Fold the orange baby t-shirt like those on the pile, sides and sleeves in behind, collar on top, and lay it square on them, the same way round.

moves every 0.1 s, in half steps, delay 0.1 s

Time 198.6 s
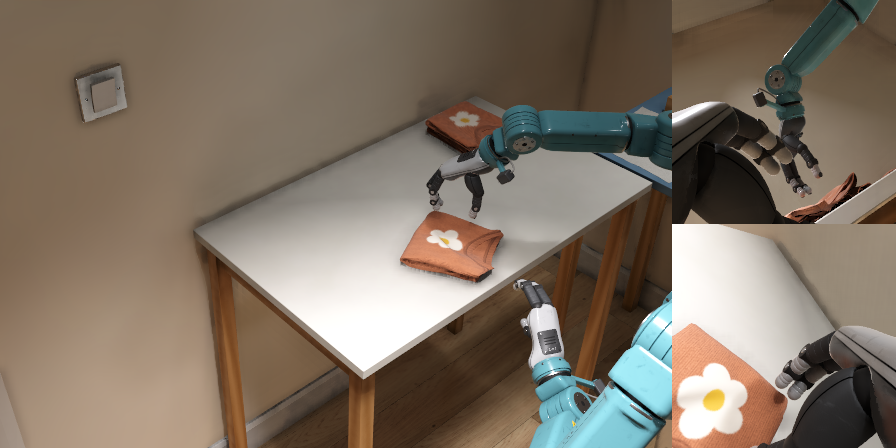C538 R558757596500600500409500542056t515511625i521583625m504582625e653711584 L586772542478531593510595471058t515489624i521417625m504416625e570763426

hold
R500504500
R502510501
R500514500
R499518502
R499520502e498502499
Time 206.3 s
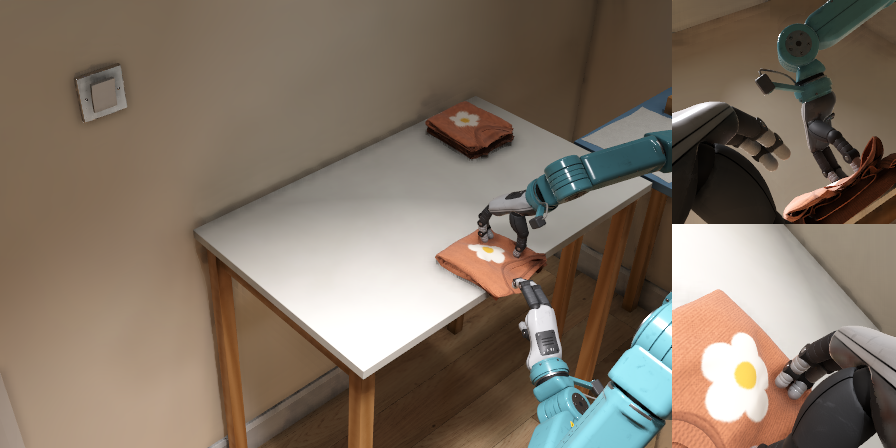C538 R581771586500600500428500569056t515511624i522583625m504583625e669719593 L585773543478531593510595471069t515495624i521411625m504411625e570764427

R505500496500498500500m499499499 L495510508
R504502498500498500500 L496510507
R502502497 L497508505
R500500496500498500500 L497506505
Rm500500501
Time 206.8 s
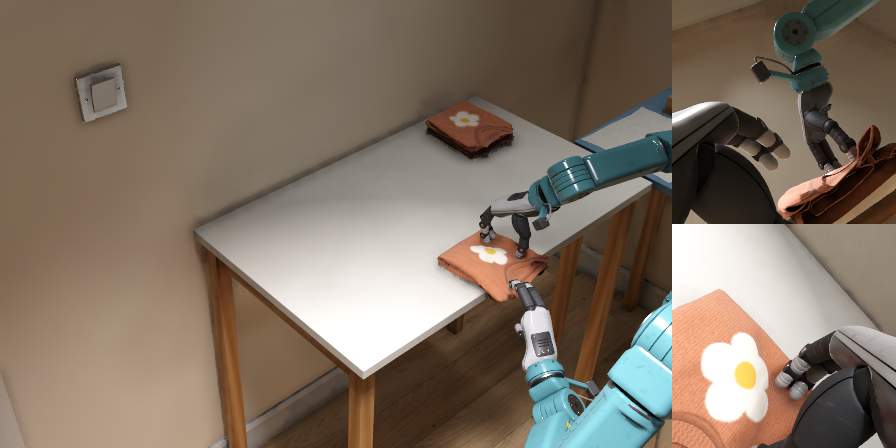C538 R582771585500600500427500568056t515511624i522583625m503582624e670719593 L584776545478531593510595471069t515495624i521411625m504411625e570765429

R500500500m501501501
hold
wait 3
L498502503
L495502508
L491502513
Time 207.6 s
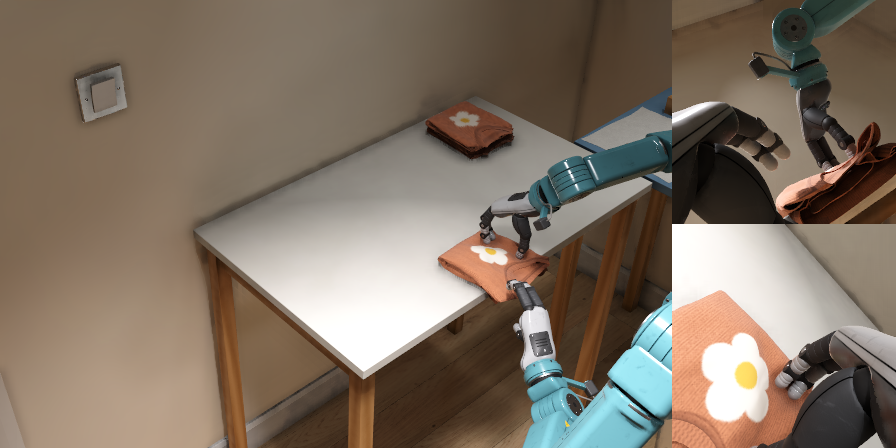C538 R582771585500600500426500567056t515511624i522583625m504582625e670719593 L583776546478531593510595471069t515495624i521411625m504411625e570765429

L490502515
L489502517
L487502520
L488502523
L487502525
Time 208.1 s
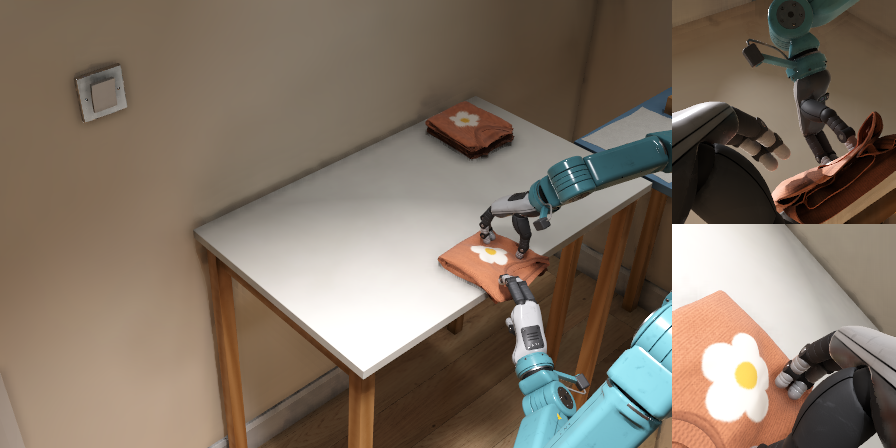C538 R582771585500600500426500567056t515511624i522583625m504582625e670719593 L580777550478531593511595471069t515495624i521411625m504411625e569765433

L485500524
L483498522
L484498521
L486500522
L488500519
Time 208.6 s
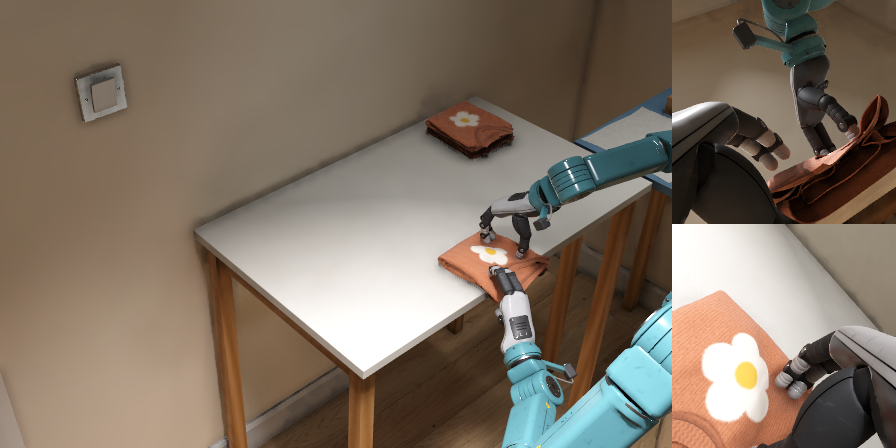C538 R582771585500600500426500567056t515511624i522583625m504582625e670719593 L576777556478531593510595471069t515495624i521411625m504411625e569766438

Rt499500499 L488500516
L490500512
L494500510
Rt500499500 L496500507
hold
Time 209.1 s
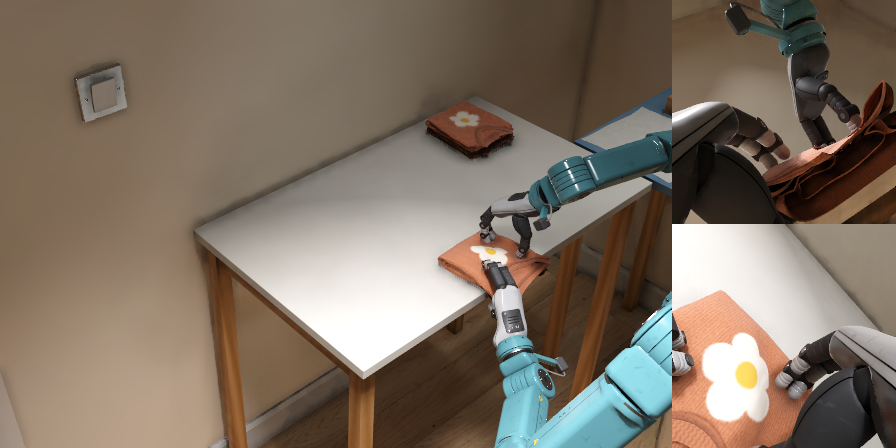C538 R582771585500600500426500567056t515511624i522583625m504582625e670719593 L573777560478531593510595471069t515495624i521411625m504411625e568766441

hold
Rt500500501
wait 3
L503500499
hold
Rt501499500
hold
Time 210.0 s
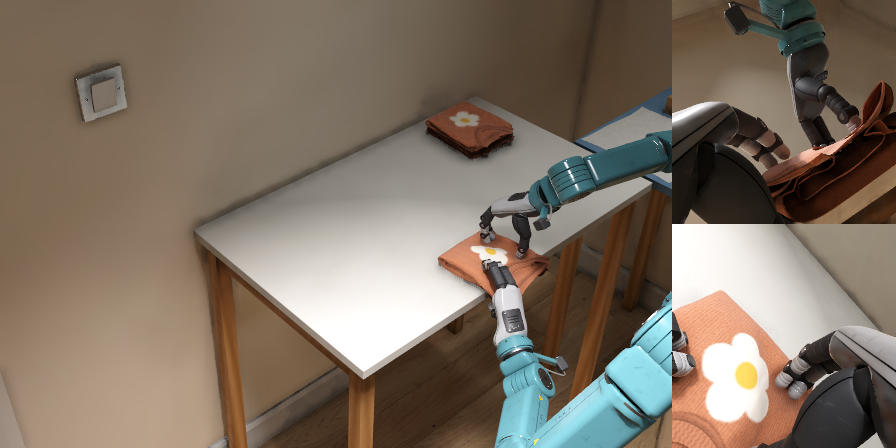C538 R582771585500600500426500567056t515511625i522583625m504582625e670719593 L574777560478531593510595471069t515495624i521411625m504411625e568766442

hold
Rm499501501 L501498498t500494500i500506500m500505500
L504498498
L502498497t500494500i500506500m500505500
L502498497t500495500i500506500m500505500
Rm501500500 L503498495t500496500i500506500m500505500
Rt500500499 L504498493t500496500i500505500m500505500
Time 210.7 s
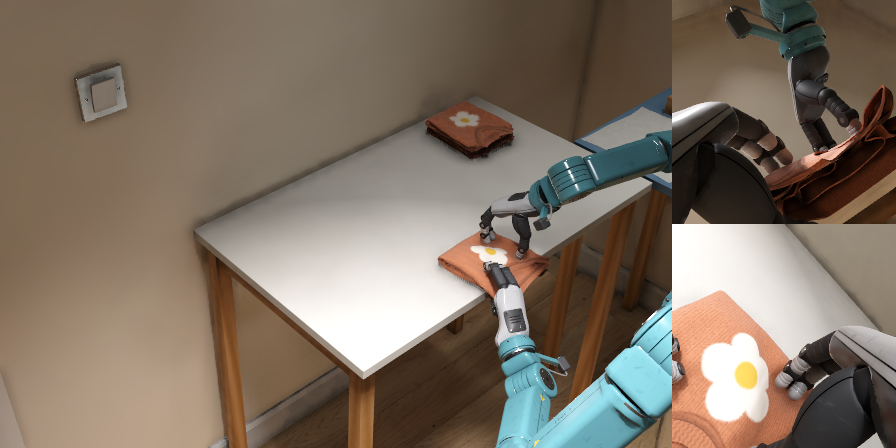C538 R582771584500600500426500567056t515511625i522583625m503583626e670719593 L574776560478531593510595471056t515489624i521418625m504417626e568766441

Rm501500499 L505496492t500496500i500505500m500505500
L505496492t500496500i500505500m500505500
Rt499500500 L504496493t500496500i500504500m500506500
L506496494t500496500i500504500m500505500
L506496494t500496500i500504500m500506500
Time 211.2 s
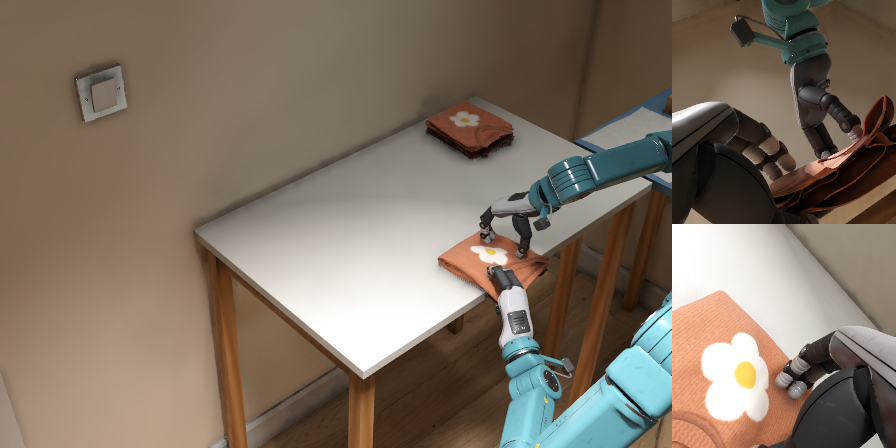C538 R582771585500600500426500567056t515511624i522583625m504582625e670719593 L576775557478531593510595470041t515482624i521427625m504426626e568766439

L503496495t500496500i500504500m500506500
L502496497t500496500i500504500m500506500
L501496498t500496500i500504500m500506500
Rt500499501 L500496500t500496500i500504500m500506500
Rm499500501 L497496501t500496500i500504500m500506500
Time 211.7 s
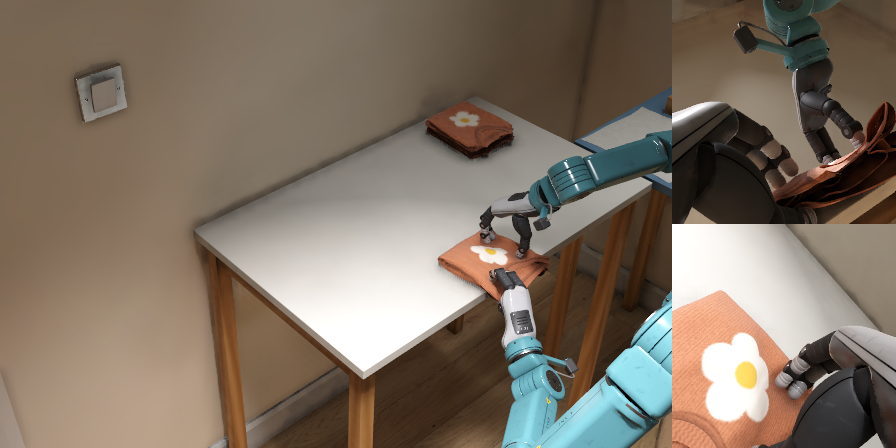C538 R582771585500600500426500567056t515512624i522583625m504582625e670719593 L576774556478531593510595471027t515476624i521433625m504435626e568766438

L497496501t500495500i500504500m500506499
L497496501t500495500i500504500m500506499
Lt500495500i500504500m500506500
L497498501t500495500i500504500
Rm500501500 Lt500495500i500504500m500505500
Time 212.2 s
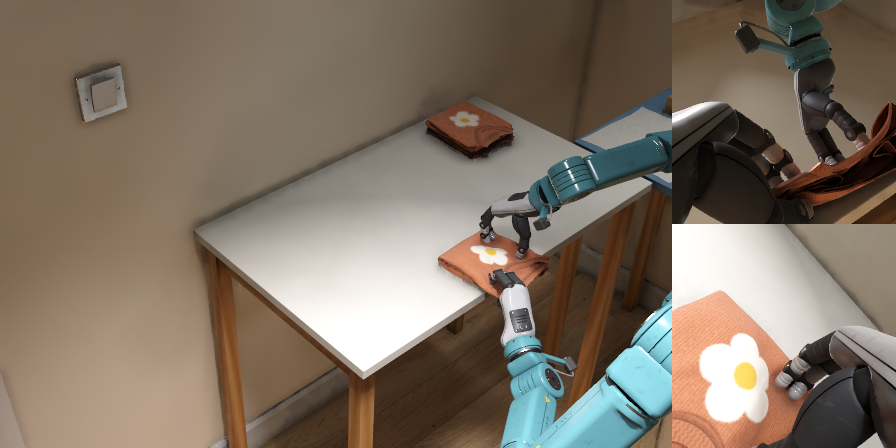C538 R582771585500600500426500567056t515511625i522583625m503582626e670719593 L576773557478531593510595470013t516470624i521439625m504444625e568765438

Rm501501499 L499498502t500495500i500504500m500506500
Rt500500499 L499498502t499495500i500505500m500506500
L499496502t499495500i500505500m500506499
Lt499494500i500506500m500506499
Lt500494499i500506499
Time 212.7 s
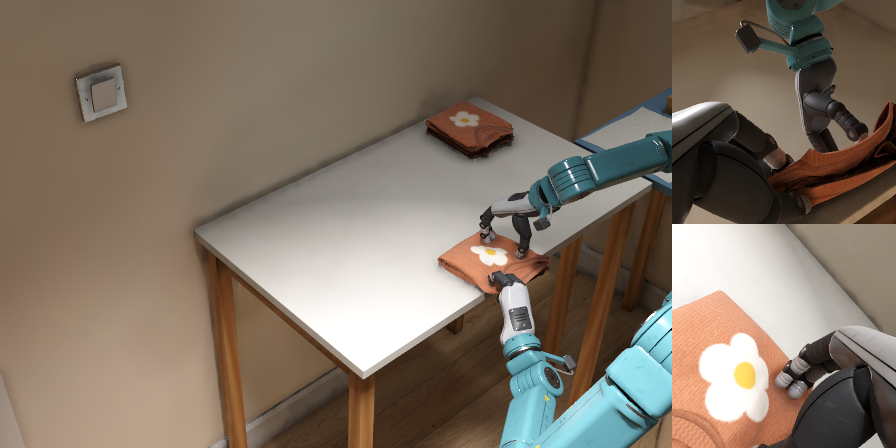C538 R582771585500600500426500567056t515512624i522583625m504583625e670719593 L576773557478531593511595471004t515466625i522444626m503449627e568765438

Lt500497499i500508499
Li499508498m501504498
Rm500500501 Lt500493498i499504499m501504498
Lt501485496i499506497m501506497
R500500500 Lt501478493i499510495m501508495
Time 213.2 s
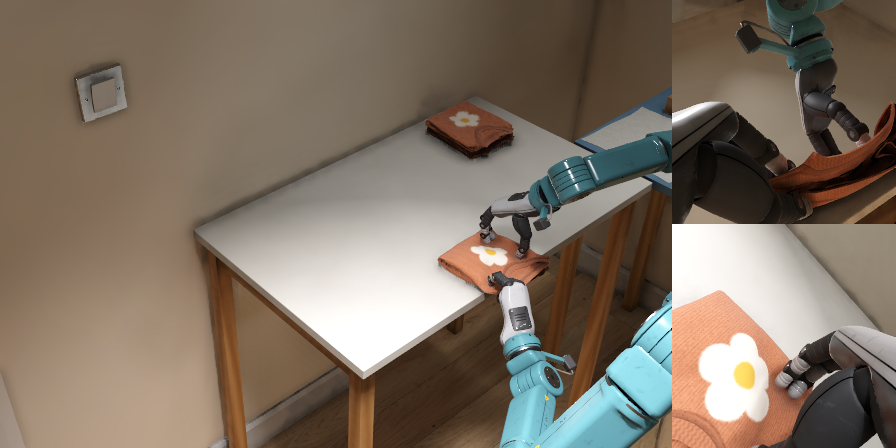C538 R582771584500600500426500567056t515511624i522583625m504583625e670719593 L576772557478531593510595471004t515468626i522448626m504450627e568765438

R500492500t500499501 Lt502474491i498513494m501510495
R500484500503498502500
R501476498504498505500
R503472499504498505500t500501500e506482506
R503470499504498505500
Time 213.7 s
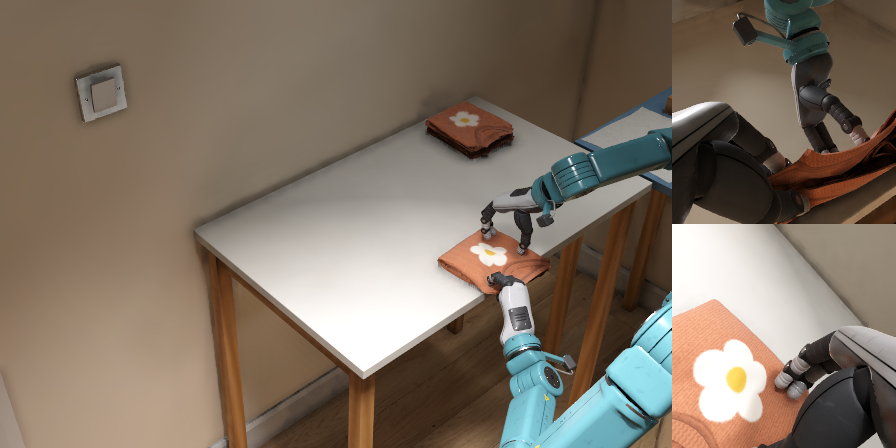C538 R582767584497600502425497567057t515510625i522583625m504583626e670718594 L576773557478531593510595471001t515465625i519446626m503451627e568765438

R503470499504498505500
R506472499506498506500
R507472497507498507500
R509476494509496513500
R514480493510494518500
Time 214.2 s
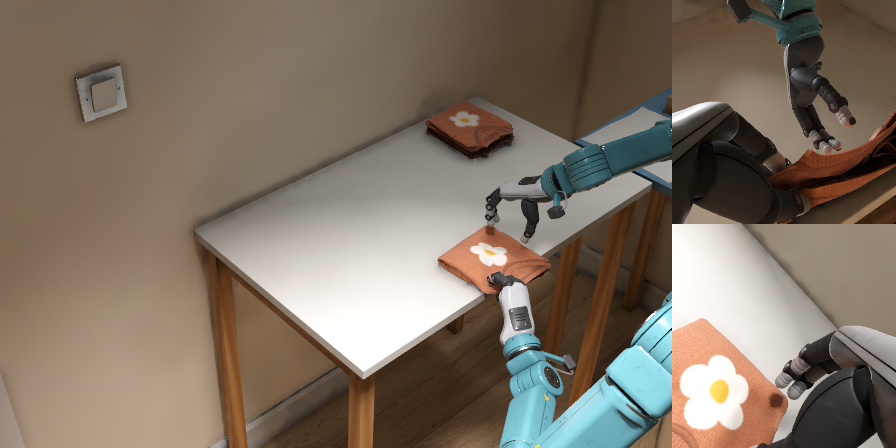C538 R583759584491599507424488565056t515512625i522583625m504583626e673714596 L576773557478531593510595471001t515465625i519446626m503451627e568765438

R521484490512494522500
R526484486514494523500
R531486482514492523500
R535486479514492523500e547510509
R537490479513492525500e546514506
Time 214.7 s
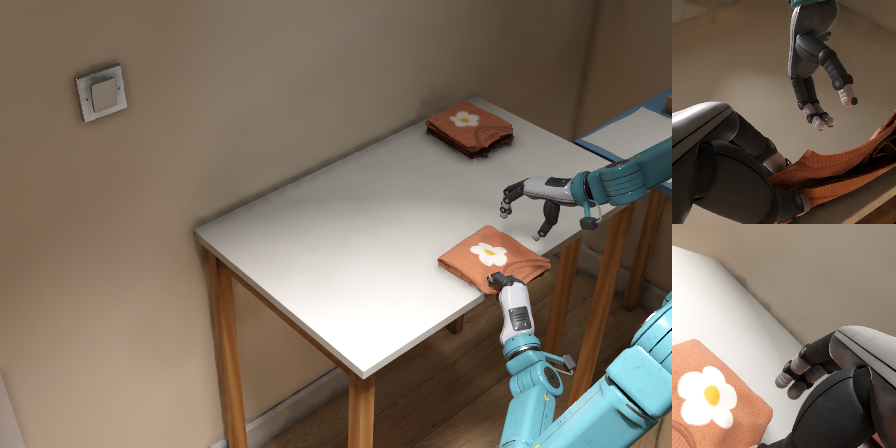C538 R588755581472595517425468558056t515512625i522583625m504583626e683717598 L576773557478531593510595471001t515465625i519446626m503451627e568765438

R538494477514492526500e548522503
R537500476514492526500e546530499
R534504477514494526500e543532497
R535510475515494524500
R535514475515494524500
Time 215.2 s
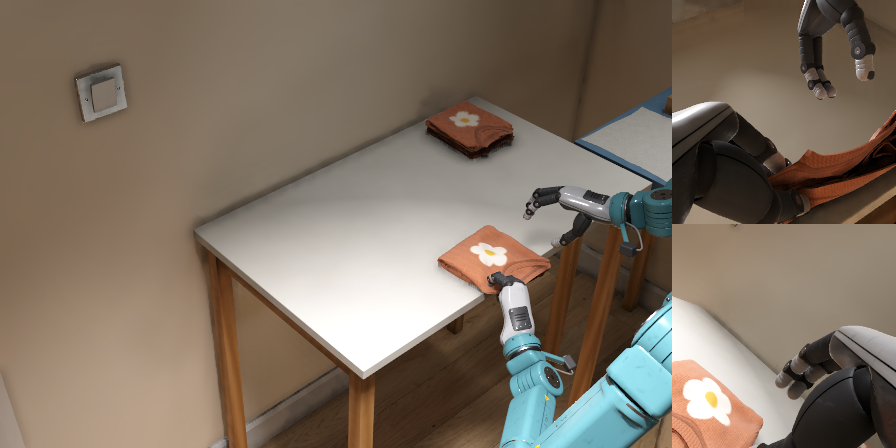C538 R598753575447581527433441546056t515512625i522583625m504583626e695723599 L576773557478531593510595471001t515465625i519446626m503451627e568765438

R535518475514494526500
R535522475514494526500
R531524477514494526500
R525524480514494523500
R519526486514496523500e519526486
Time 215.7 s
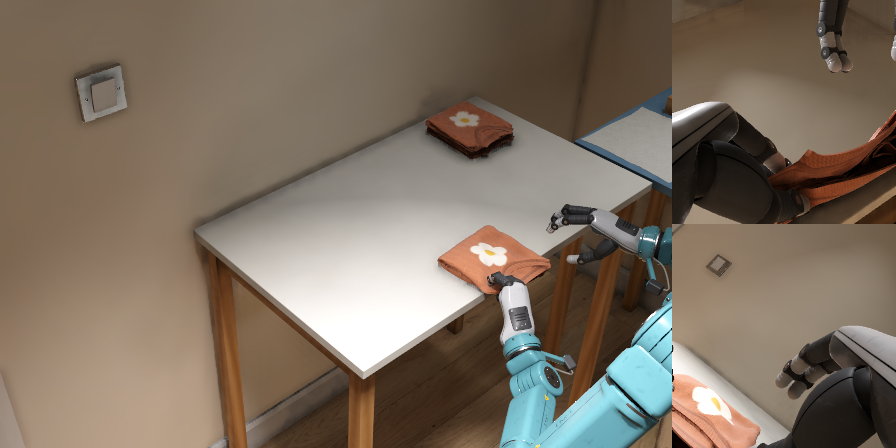C538 R607758568429562533447422533056t515512625i522583625m504583626e706734595 L576773557478531593510595470001t515465625i519446626m503451627e568765438

R513528487513496520500
R509528489510496518500
R507530493509498515500
R506532494509500513500
R504534493509500513500
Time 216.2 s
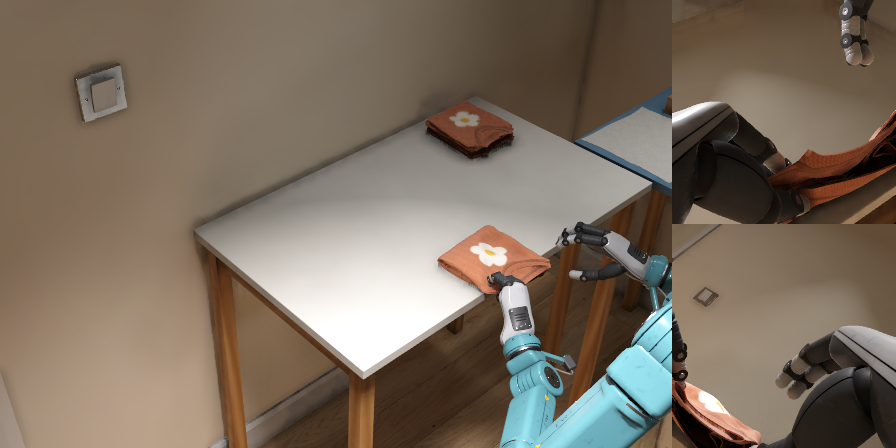C538 R609765566419546536461411523056t515512625i522583625m504583626e709742591 L576773557478531593510595470001t515465625i519446626m503451627e568765438

R503532495507500512500
R504532498505500510500
R501530498505500510500
R501528498506500509500
R501524498506500506500e485512493
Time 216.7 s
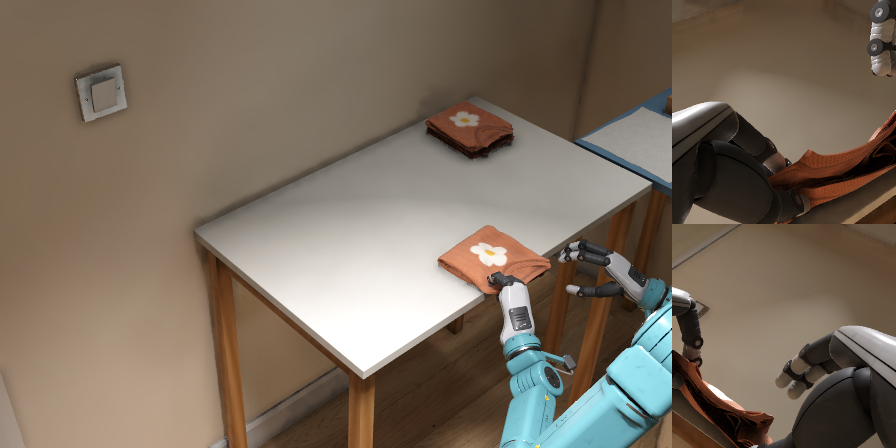C538 R610772565414534538470406518056t515512625i522583625m504583626e708748586 L576773557478531593510595470001t515465625i519446626m503451627e568765438

R501520498502500504500
R499510502501502503500
R500504500
R500500500500500500500
hold
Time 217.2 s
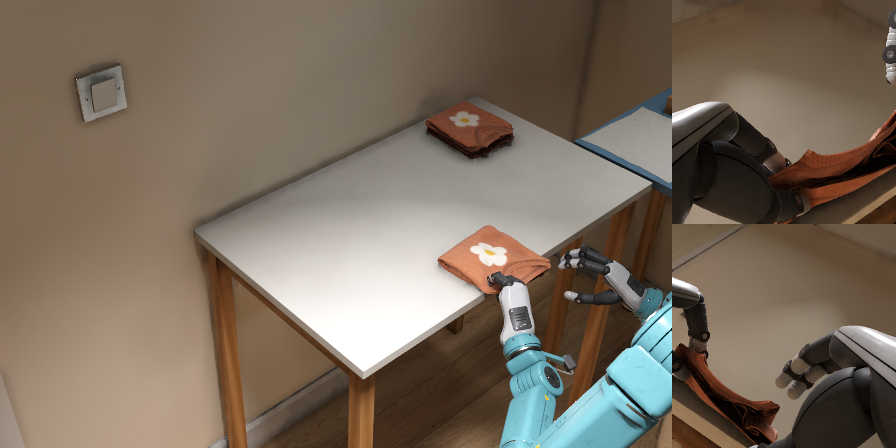C538 R610776565413531539473405516056t515512625i522583625m504583626e706750585 L576773557478531593510595471001t515465625i519446626m503451627e568765438

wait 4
R496500502t500494500i500505500m500505500
R491498506i500506500m500506500
R487496509
R484494511
R480494513
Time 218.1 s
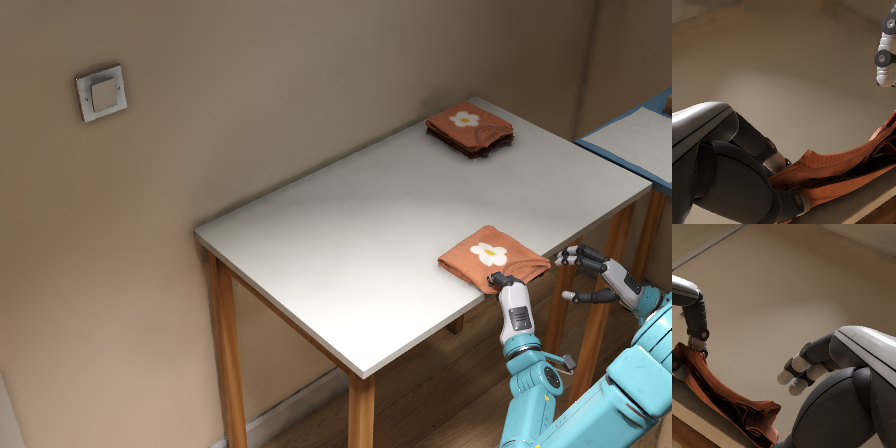C538 R609775566413531539473405516066t515506625i522588625m504588626e705750585 L576773557478531593510595471001t515465625i519446626m503451627e568765438

R479496515
R478496516
R478498516
R476500518
R476500518
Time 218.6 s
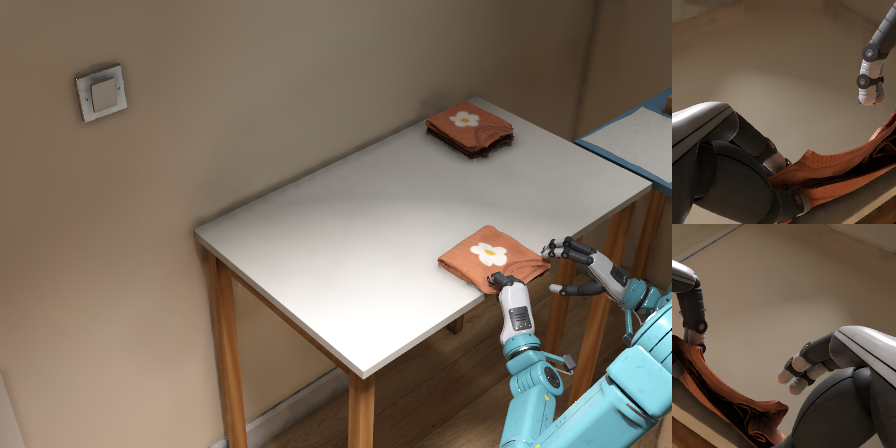C538 R603774570413531539473405516067t515506625i522588625m504589626e702749586 L576773557478531593510595471001t515465625i519446626m503450627e568765438

R476500518e481494504
R478498516
R481500514
R484500514
R486500510
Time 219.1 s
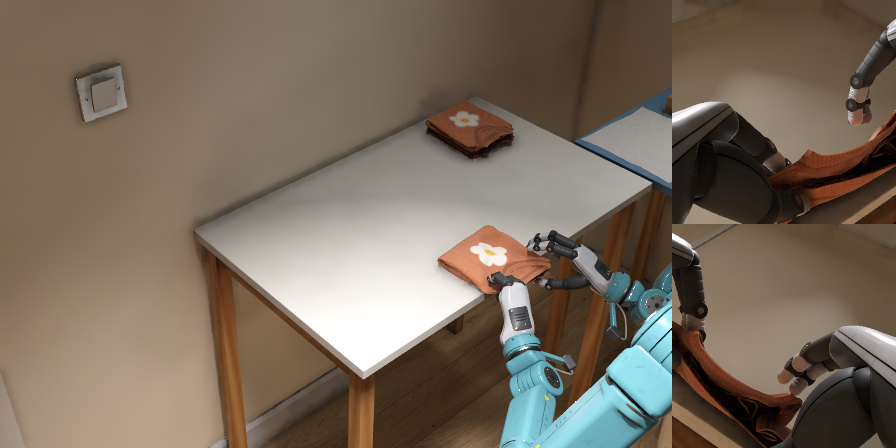C538 R597774574413531539473405516067t515506625i522588625m504589626e698748587 L576773557478531593510595471001t515465625i519446626m503450627e568765438

R490500508
R495500504
hold
hold
R501500498t500502500i500497500m500497500
R504500498t500504500i500495500m500495500
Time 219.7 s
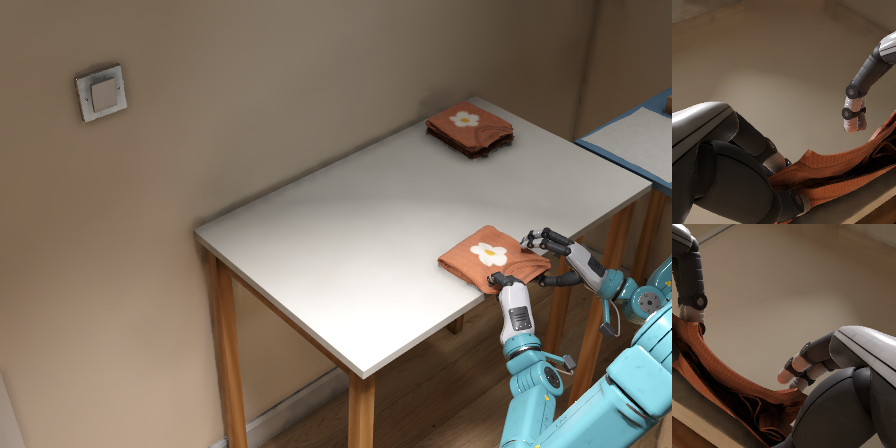C538 R594774576413531539473405516067t515506625i522588625m504589626e697748587 L576773557478531593510595471001t515465625i519446626m503450627e568765438

R504500498i500495500
R504500498t500504500i500495500m500495500
R504498498t500503500i500495500m500495500
R505498496t500504500i500495500m500495500
Ri500495500m500494500
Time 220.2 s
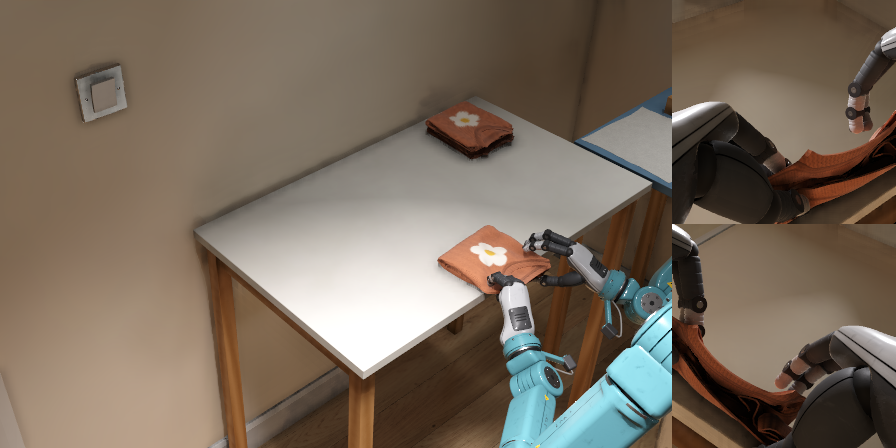C538 R595774575414531539473405516055t515511625i522581625m504582626e698748587 L576773557478531593510595471001t515465625i519446626m503450627e568765438

R502500497t500504500i500495500m500494500
Rt500504500i500495500m500494500
R503498499t500504500i500495500m500494500
Rt500504500i500495500m500494500
Rt500505500i500495500m500494500
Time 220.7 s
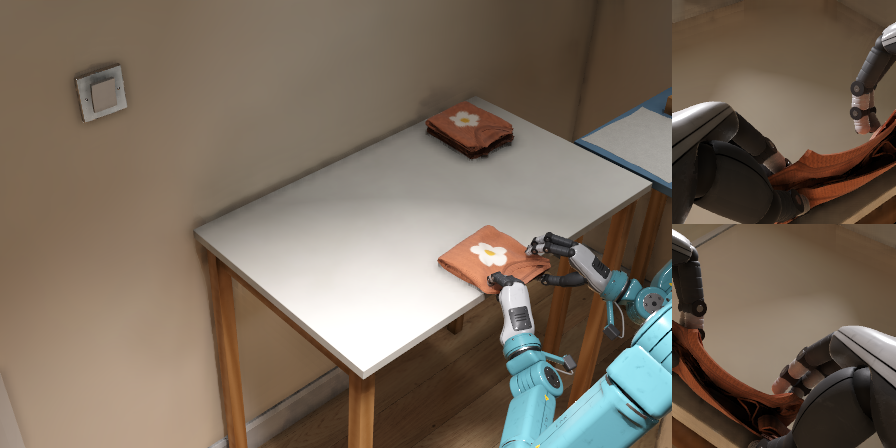C538 R596774575414531539473405516042t515516625i521573625m504573626e698748587 L576773557478531593510595471001t515465625i519446626m503450627e568765438

Rt500505500i500495500m500494500
R500498500t500505500i500495500m500494500
Rt500505500i500495500m500494500
Rt500506500i500495500m500494500
Rt500506500i500495500m500494500
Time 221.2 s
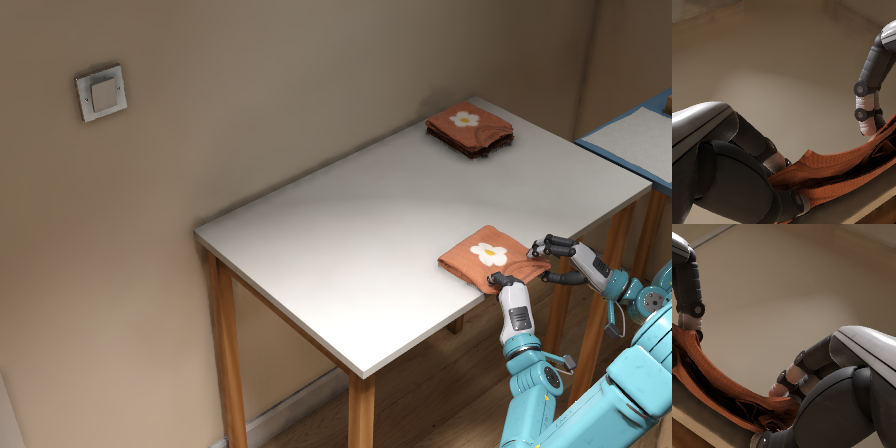C538 R596773575413531539473405516026t515523625i521566625m504563626e698748587 L576773557478531593510595471001t515465625i519446626m503450627e568765438

R501500503t500506500i500495500m500494500
Rt500506500i500494500m500493499
Rt500506500i500494500m500493499
Rt500506500i500494500m500494500
R500498500t499507500i500494500m500494500
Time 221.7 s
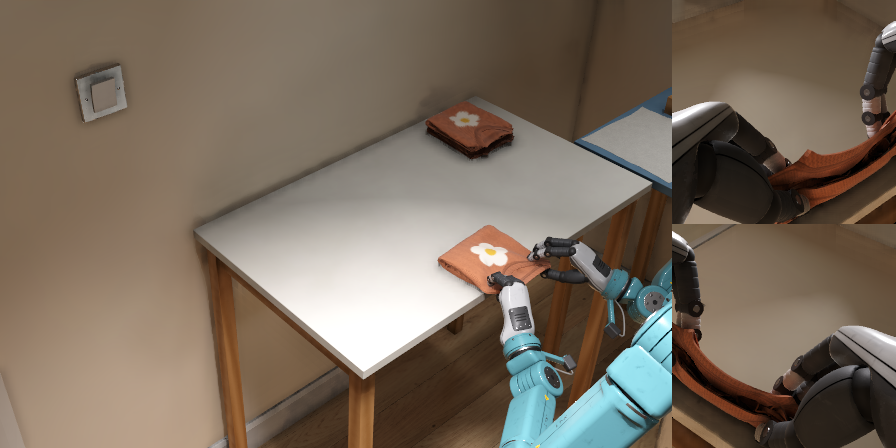C538 R596773575413531539473405516009t516531625i521558626m504554626e698748587 L576773557478531593510595471001t515465625i519446626m503450627e568765438

Rt499507499i500493499m500493499
R500498500t500507499i500492499
R499498502i499496498m500495497
Rt501514496i498492497m500493496
R500500500t502522493i498489495m501490495
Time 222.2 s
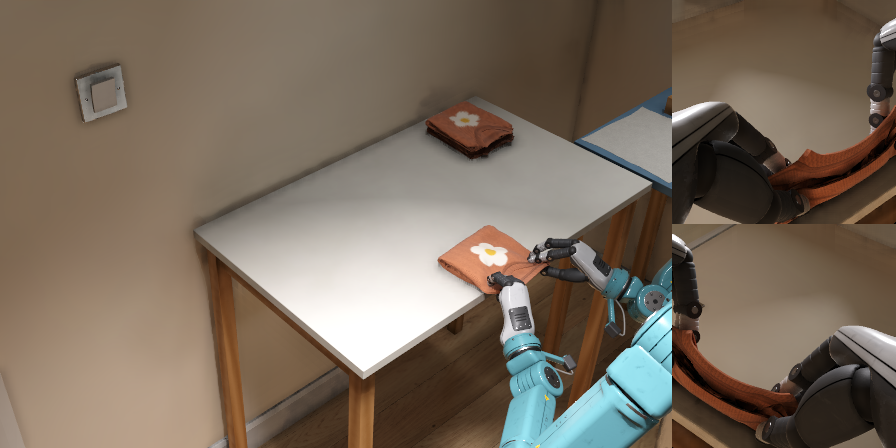C538 R596773575413531539473405516005t515532626i522552626m504552628e699748587 L576773557478531593510595471001t515465625i519446626m503450627e568765438

Rt503527491i499487495m501489495
hold
Rm500488494
Rt502527491
hold
Ri496487494
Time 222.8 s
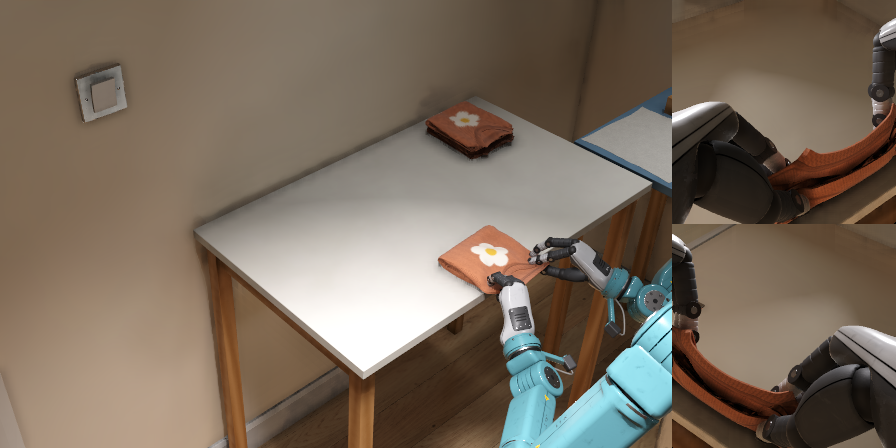C538 R596773575413531539473405516002t515533626i523550625m502551628e699748587 L576773557478531593510595471001t515465625i519446626m503450627e568765438

hold
R500498500 L499498502
R499494502 L499492502
R499488502 L497486501
R499482502 L497484501
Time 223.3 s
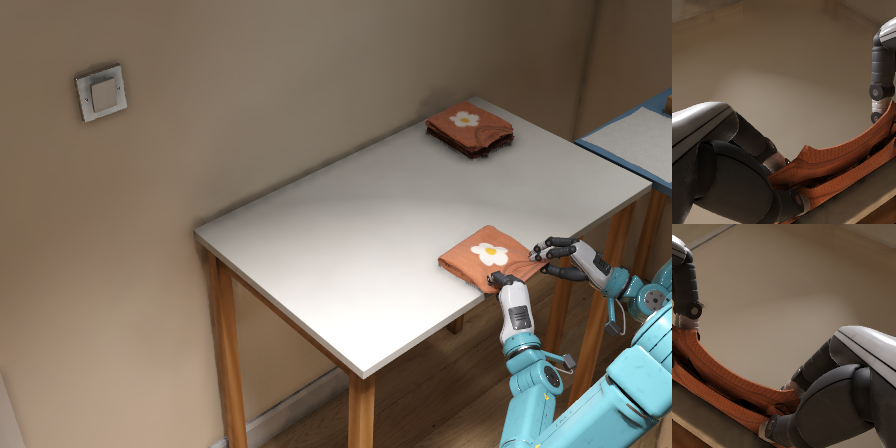C538 R596772575413531539473405516002t513534626i517552626m501551627e699747587 L576772557478531593510595471001t515465625i519446626m503451627e568765438

R499478502 L499480502
R498476503498500499500e500484512 L499476502498500499500
R498474503 L497474501
R498472503499500497500 L496472502498500499500
R498470503 L498472503
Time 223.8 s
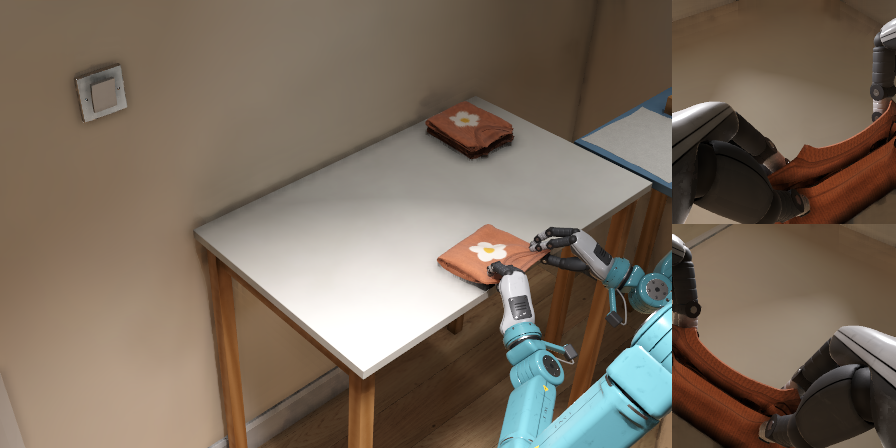C538 R596767576414532539473405517002t513534626i517552626m501551627e699744590 L575767557479532592511595470001t515465625i519446626m503451627e567764437

R498470503 L499472502498500499500
R499474502498500499500 L497474501
R499478502 L497476501
R498482503 L499480502499502502500
R499484502 L499484502
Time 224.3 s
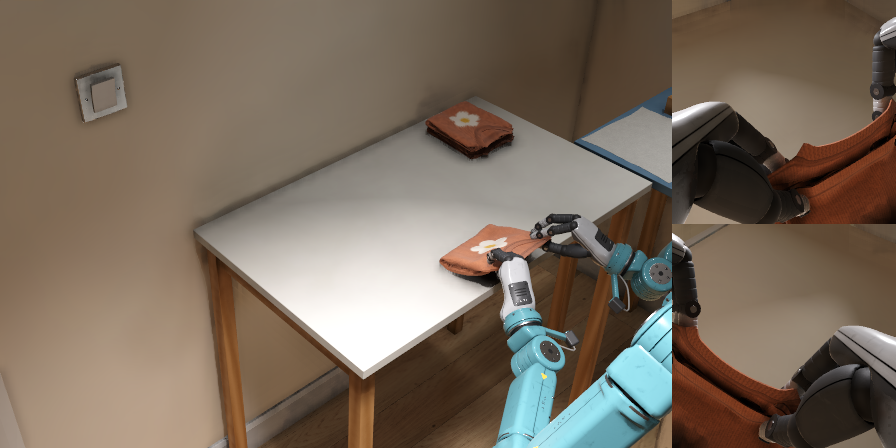C538 R595759576414534539471406518002t513534626i517552626m501551627e701741592 L574759558479533592512594469001t515465625i519446626m503451627e566764437

R499488502 L500488500500500500500
hold
hold
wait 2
R501496498 L500496500
R501486498e523512479 L500486500e520498494
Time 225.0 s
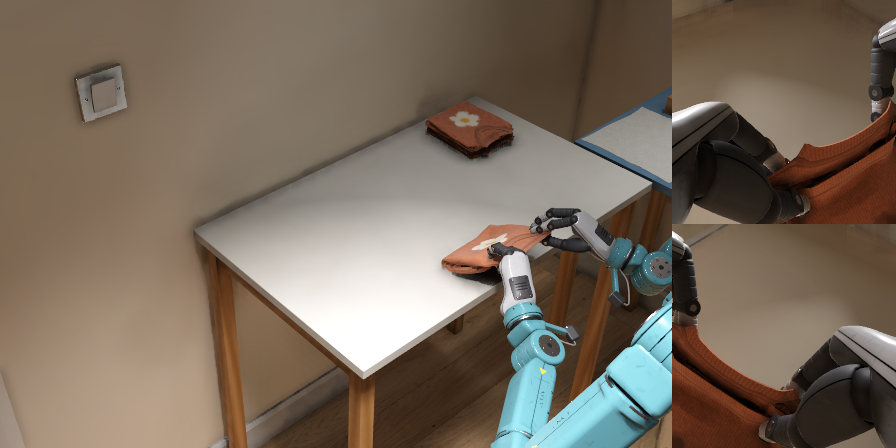C538 R595757577414534539471406517002t513534626i517552626m501551627e701740592 L574757558479534592511594468001t515465625i519446626m503451627e566763437

R501470498e539516461 L500470500e537492490
R503456499e542508453 L502454497e544482490
R501446498e536500454 L501448498e540476493
R500446500e528494456 L500448500e534472496
R500454500e519486463 L500454500e528470497
